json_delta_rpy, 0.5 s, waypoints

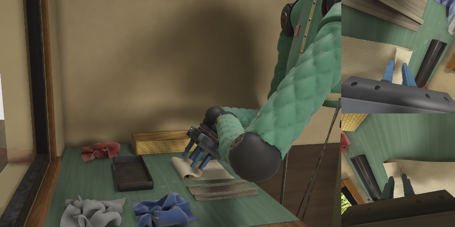R 536 -168 38, 56 13 -82, -79 -19 -58, 22. L 507 -36 38, 56 14 -82, 80 19 57, 22. Base. Camera 600 1159 467, 1 -98 -18, -100 -1 1

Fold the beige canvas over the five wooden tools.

{"right": {"position": {"x": -16.0, "y": -3.7, "z": 6.9}, "rotation": {"roll": -0.3, "pitch": 1.4, "yaw": 0.0}, "grip": 0.24}, "left": {"position": {"x": -16.0, "y": -4.1, "z": 7.4}, "rotation": {"roll": 0.1, "pitch": 1.1, "yaw": 0.0}, "grip": 0.23}}
